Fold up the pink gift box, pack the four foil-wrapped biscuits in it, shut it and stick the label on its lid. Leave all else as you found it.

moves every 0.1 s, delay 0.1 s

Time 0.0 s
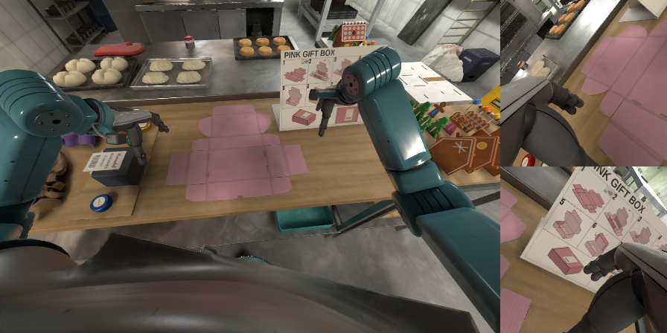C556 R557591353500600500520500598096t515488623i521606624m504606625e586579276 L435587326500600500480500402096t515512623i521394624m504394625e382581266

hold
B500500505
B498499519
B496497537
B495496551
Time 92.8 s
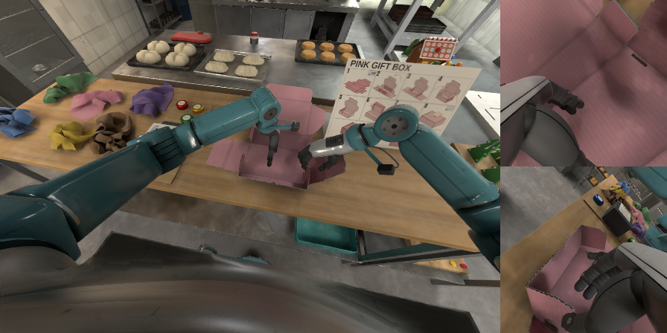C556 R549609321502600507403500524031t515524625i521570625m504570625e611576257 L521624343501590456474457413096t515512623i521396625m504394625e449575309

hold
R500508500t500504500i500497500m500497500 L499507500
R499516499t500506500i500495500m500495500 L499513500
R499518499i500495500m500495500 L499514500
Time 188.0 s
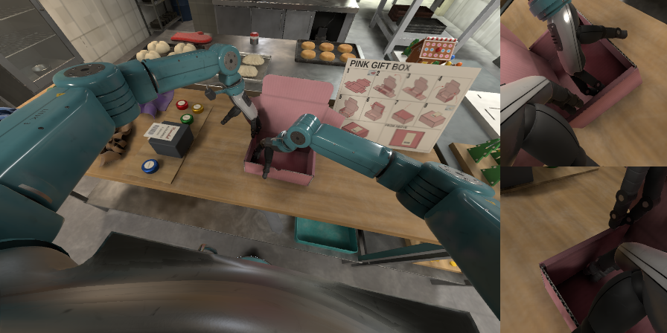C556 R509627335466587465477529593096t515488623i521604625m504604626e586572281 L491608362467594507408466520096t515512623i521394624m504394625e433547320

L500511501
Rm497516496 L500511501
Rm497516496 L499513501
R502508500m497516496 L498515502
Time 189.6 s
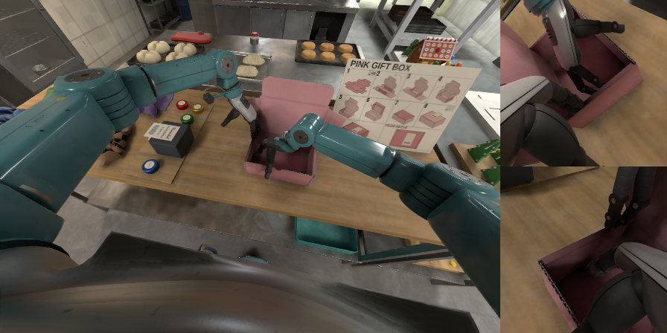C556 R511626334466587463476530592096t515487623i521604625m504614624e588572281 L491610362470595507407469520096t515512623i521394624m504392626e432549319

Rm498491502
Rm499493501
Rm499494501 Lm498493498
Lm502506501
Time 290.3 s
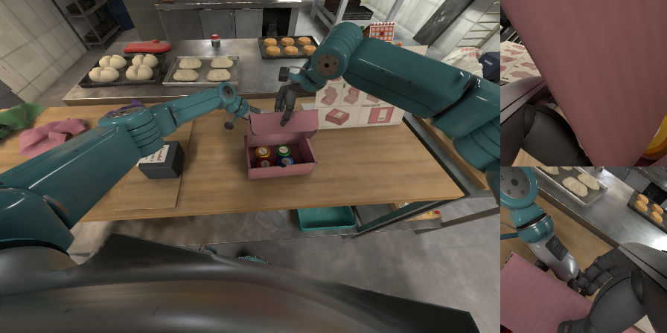C556 R524586352481597485492514599047t515514625i521577625m504577625e591543288 L515623368521598498403521487096t515512623i521394624m504394625e439565315

R500518485508500501500t499504499
R501517482511500501500t500505499
R501517482513500501500e520512486
R501517484514500501500
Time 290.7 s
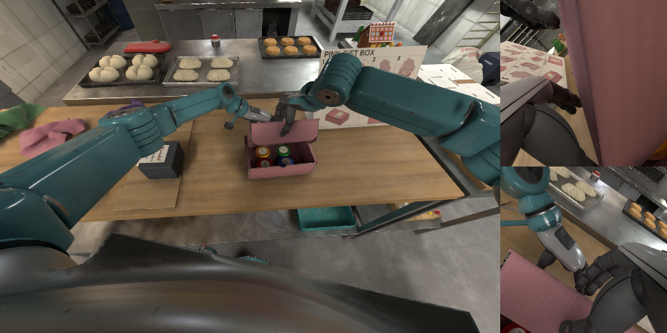C556 R524592347479598497492502600046t514516624i521577625m504577625e597547284 L515623368521598498403521487096t515512623i521394624m504394625e439565315

R501517485514500501500t501504500
R501517487514500502500
R501518488514500502500t501504501
R501518489514500501500
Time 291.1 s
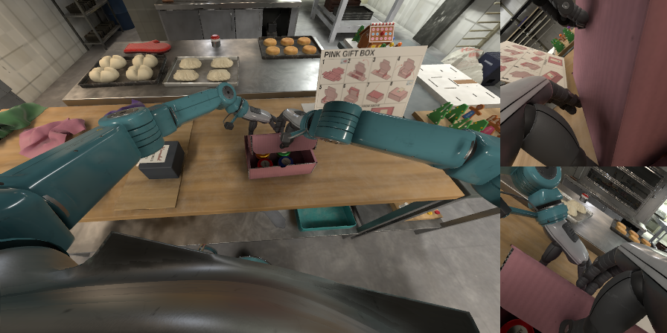C556 R525599341478596516492482598046t515516624i521577625m504577625e604554278 L515623368521598498403521487096t515512623i521394624m504394625e439566315

R501518490514500501500
R500517491513500502500
R500515492511500502500
R500514494509500501500 Lt500501500
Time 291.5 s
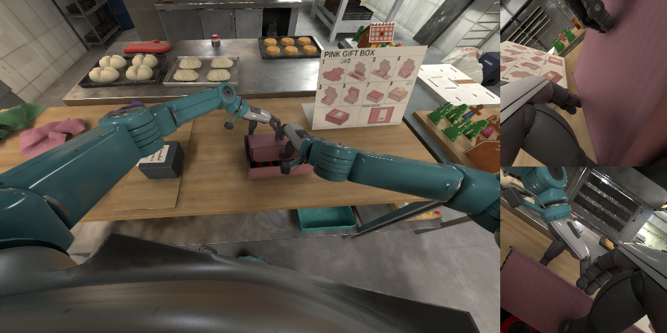C556 R525605337476591534492463593046t515516625i521577625m504578625e607564271 L515623369521598498403521487096t515512623i521394624m504394625e439566315

R500513495507500500500e501513491
R500511496505500500500t502505499m501497499e500509494
R500508497
Rt502506499m501495499 Lt501499500
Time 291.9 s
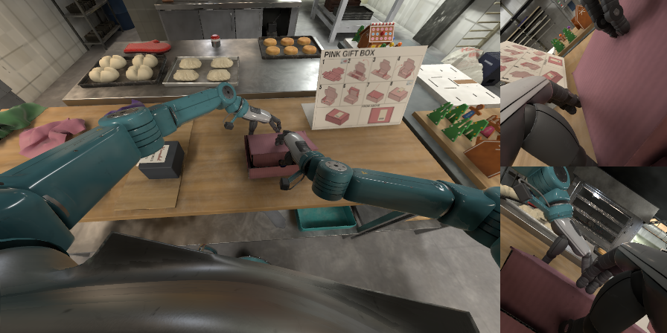C556 R525609335476587543492455589048t515515625i521577625m504580625e608570267 L515623368521598498403521487096t515513623i521394624m504394625e439565315

Rt501505499m500498500
Rt500506500i500497500
Rt500509499i500495499m500497499 Lt501498501
Rt500508499
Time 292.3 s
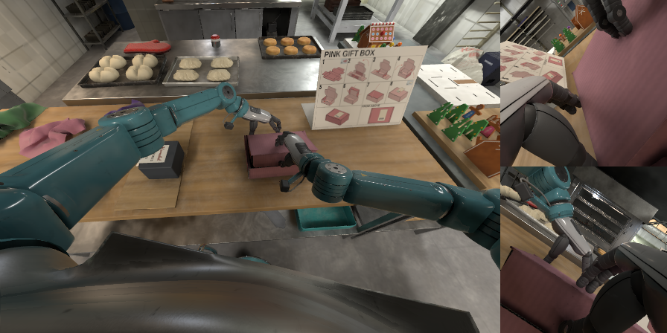C556 R525609335476587543492454589049t515515625i521577625m504581625e608571266 L515623368521598498403521487096t515513622i521394624m504394625e439565315

R499503498503501501500t501508499
R500505493507501501500
R500504492503500500500
R500502495494500500500 Lt500501500
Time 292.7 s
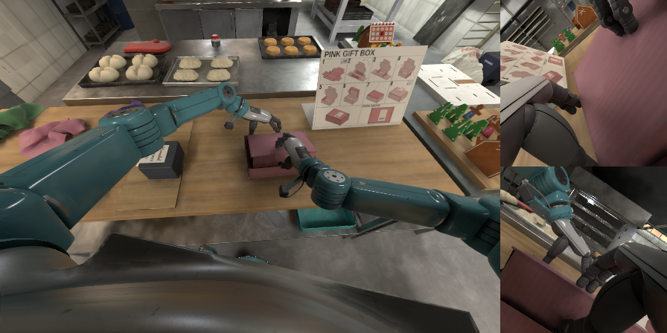C556 R525610333475584548493449586045t515518624i521576625m504581625e608573264 L515623368521598498403521487096t515511623i521394624m504394625e439565314

R500501499487500499500i499496500m500496500
R500500500484500498500
R500501499484500498500t500503500
R500502498484500499500t499500500m500498500e497482513
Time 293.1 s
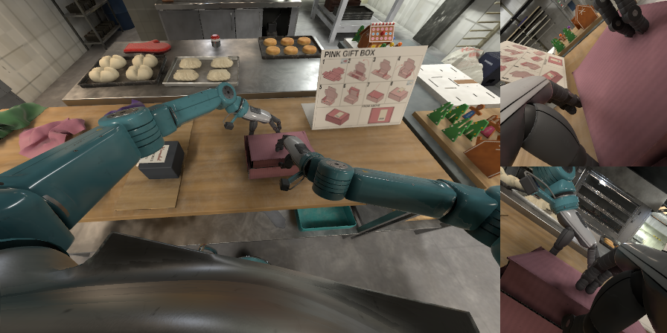C556 R525611332477592532493466594038t516523624i521572625m504579625e608570267 L515623368521598498403521487096t515512623i521394624m504394625e439565314

R500505498485500499500t499493501i501505501m500497500
R500508498488500499500
R500510497492500499500m499496500
R500508498i500501500
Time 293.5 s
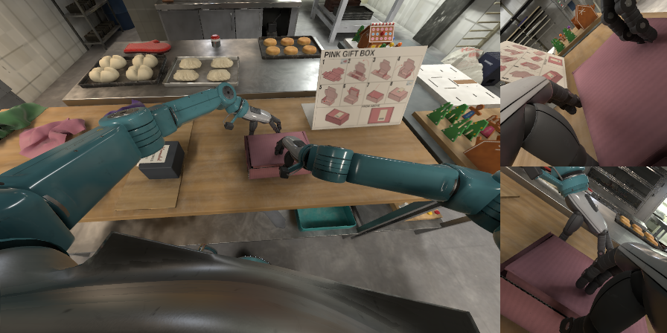C556 R525614330478597514492484598045t515518625i521576626m504578625e606564272 L515623368521598498403521487096t515512623i521394624m504394625e439566314

R501507498
R501506499m500498500
hold
R500502500
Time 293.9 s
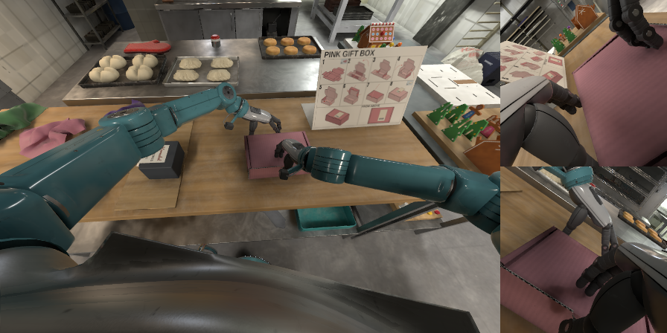C556 R526616330478597512492485599045t515517625i521577626m504576625e606565272 L515623368521598498403521487096t515512623i521394624m504394625e439566315

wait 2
R502484503500497500500t501504500i500496500m500496501 L494480502500500499500t500495501i500503501m500503500
R505469508500493499500t501506500i500494500 L486460504500501498500t500490501i500509501m500509500
R507470514502487498500i500494500m500495500e511471503 L474456502499502493500t500487501i500511501m500512500e466485501
R510484518502483497500t500505500i500494500m500494500 L464464497498503488500t500489501i500512500m500512500e459495495
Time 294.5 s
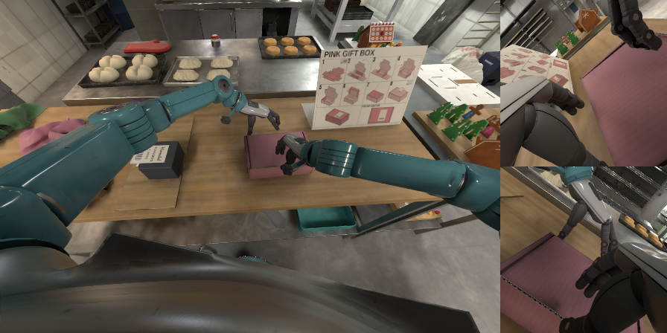C556 R526610331478597512487485598039t515520625i521573626m504573626e608561272 L512615369522597499403522488095t515508624i521399625m504397625e434562315

R512493520502482497500t500505500i500494500m500494500 L457471495498504484500i500511500m500512500e457504489
R512496521503482498500t500505500i500494500m500494500 L454474493498505482500i500511500m500512500
R511497520503481498500t500505500i500494500m500494500 L453478491498505482500t499498498i500511500m500512500
R512497520503481497500t500505500i500494500m500494500 L452481488498505483500t499493499i500511500m500512500
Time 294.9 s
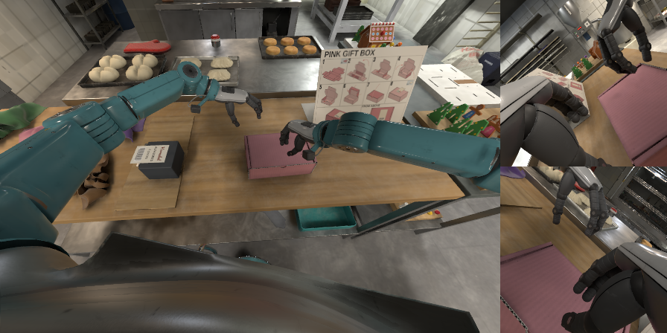C556 R531605339480597510462483591025t515525625i521566626m504566626e611551272 L496601368542591495409541492068t516496625i521414626m504413625e417562312

R512497520503481497500t500505500i500494500m500494500 L452489483498505484500t500491500i500512500m500512500
R512497520503482497500t500505500i500494500m500494500 L452496477498505485500t500490500i500512500m500512500
R512497521503482497500t500506500i500493500m500494500 L454502473498504486500t500489500i500506500m500507500
R512497520503481497500t500506499i500493499m500494499 L454504472498504486500t500490500i500506500m500505500e477516473
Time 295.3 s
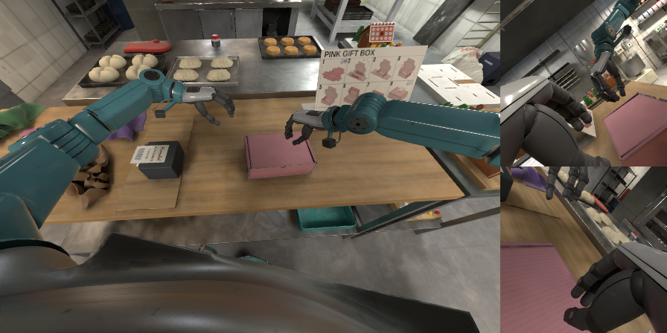C556 R536604347481598508438482577012t516531625i521558626m504558626e610543275 L477595361561579490421561496044t515488625i521429626m504429625e403567303

R511498519503481498500t499506499i500494499m500494499 L454505472498504487500t500489500m500503500e484520473
R511498519503481498500t499505500 L454505472497504487500t500498499i500504499e489522474
R511498520503481497500 L455506472498504487500t501488497i500509497m500506498e493522476
R510498518503482497500t500504500 L457506474498504488500t500496500i501500500m500501500e494517480
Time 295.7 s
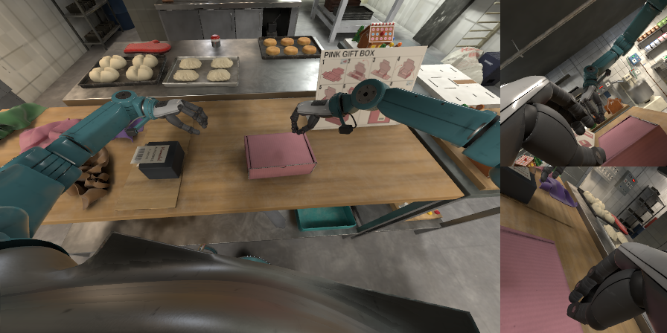C556 R542603356483598508420481557000t515538624i521551625m504551625e604549279 L458596349574565484434575498027t515476625i521435625m504434625e394575291

R506498511502488498500t501503499i500498500m500499500 L473504483498503492500t500493499i500503500m500502500e497509488
Rt502513495i499491497m500496498 L490502493t500503501i500496501m500498501
Rt503522490i498484493m501492496 Lt500501501
Rt503524489i498483492m501492496 L501501500500500500500
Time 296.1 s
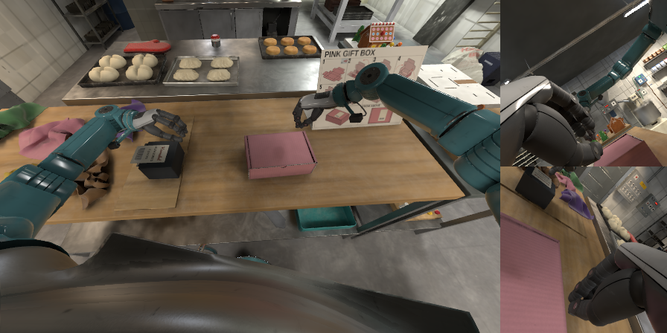C556 R544602361484598507411482541000t515541624i521551626m504550625e597551283 L446596342581556481443582499018t515470624i521438625m504436625e393579286

Rt502516494i498488495m500496498 L500501500
Rt501506498i500495498m500499500
Rt501499500i501499500m500502501
hold
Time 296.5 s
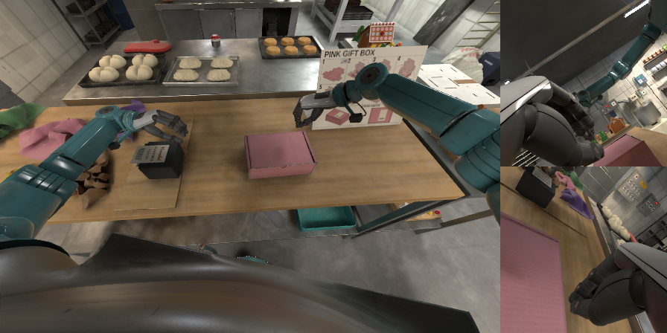C556 R544602361484598507411483541000t514543623i521551626m504548625e597551283 L446596342581556481443582499022t515472625i521435625m504435625e393579286

Rt500500499 B499507501
Ri500498499 B497519501
B495533502
B493544502
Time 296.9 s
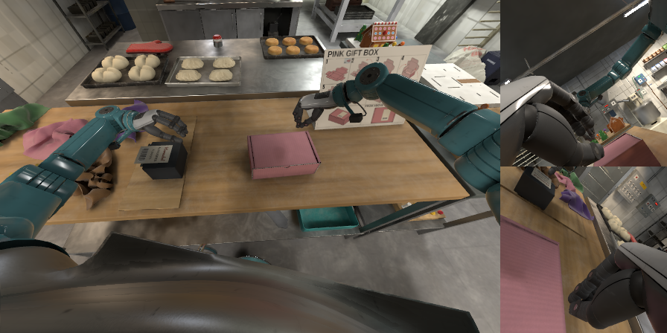C556 R544602361484598507411482541000t514540623i521549625m504550625e598551283 L446596342580556481442582499022t515472625i521435625m504435625e394579286

Rm500499500 B491552503
B490557503
B490559503
B490558503
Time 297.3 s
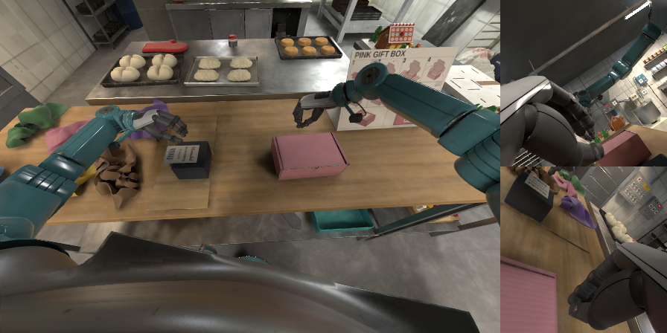C556 R544602361484598507411483541000t514539624i521548625m504549625e601551283 L446596342580556481443582499022t515472625i521435625m504435625e396579286

B491553503
B493545502
B494535502
B496522501
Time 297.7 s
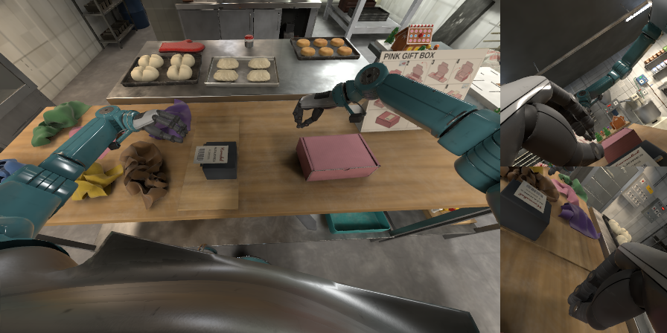C556 R545602361484599507411483541000t514539624i521548625m504549625e600551283 L446596342581556481443582499022t515472625i521435625m504435625e395579286

B499509500
hold
Ri501502500
hold
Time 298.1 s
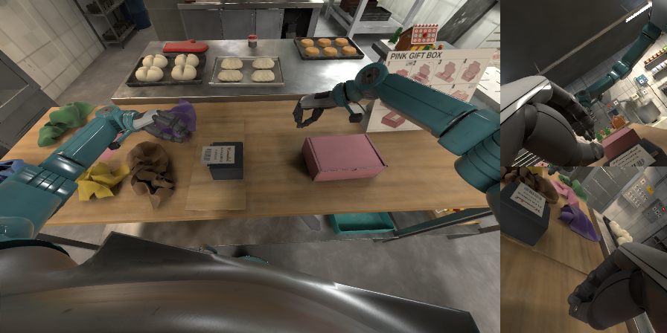C556 R544602361484598507411483541000t514539624i521548625m504549625e597551283 L446596342581556481443582499022t515472625i521435625m504435625e392579286

hold
hold
hold
L503514498
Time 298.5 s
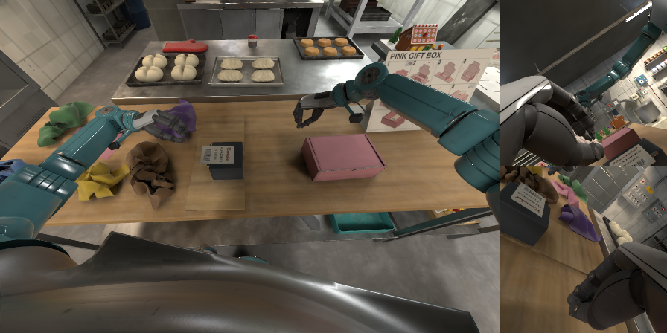C556 R544602361484598507411483541000t514539623i522548625m504549625e597551283 L446596342581556481443582499022t515472625i521435625m504435625e393579286

L506528497
L510534497
L512532497
L515525497
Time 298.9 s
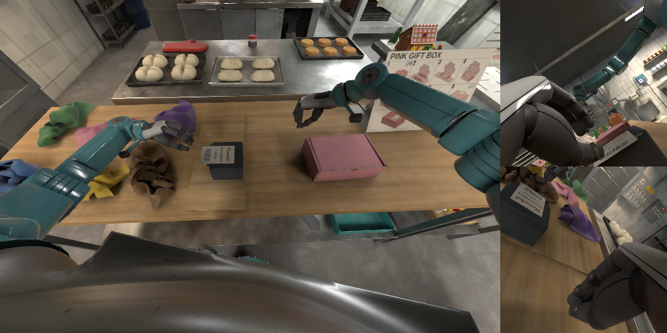C556 R544602361484598507411483541000t514539623i522548625m504549625e597551283 L449607341581556481443582499022t515472625i521435625m504435625e396582286

L517518497
L518511497
L517507497
L516503497
